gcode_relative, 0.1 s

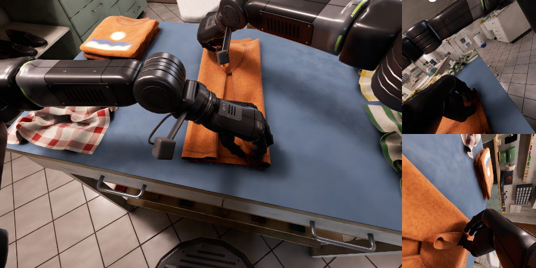R 718 52 893, 55 -25 -79, 28 95 -10, 14, tips 15 33 124, 21 61 125, 4 61 125, -12 62 121, -28 63 109. L 361 -46 886, 0 -30 -96, 0 96 -30, 14, tips 15 -32 125, 21 -61 126, 4 -62 125, -13 -62 122, -28 -63 109. Base. Head 9 46. Camera 162 13 1239, 55 10 -83, 15 -99 -3

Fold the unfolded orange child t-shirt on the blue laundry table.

T1 G91 G1 X-0.5 Y1.4 Z-0.4 A0.8 B-0.2 C0.9 S21.4
T1 M100 (thumb) -0.6 -1.9 -0.1
T1 M100 (index) 0.0 2.5 -0.2
T1 M100 (middle) 0.0 2.8 -0.2
T1 M100 (ring) 0.0 2.5 0.0
T1 M100 (little) -0.8 2.7 0.0
T2 G91 G1 X0.9 Y0.7 Z-0.5 A1.3 B0.1 C0.0 S22.1
T2 M100 (thumb) 0.0 5.0 0.3
T2 M100 (index) 0.0 -4.9 0.0
T2 M100 (middle) 0.0 -5.8 0.1
T2 M100 (ring) 0.0 -5.0 0.2
T2 M100 (little) 0.0 -5.8 0.0
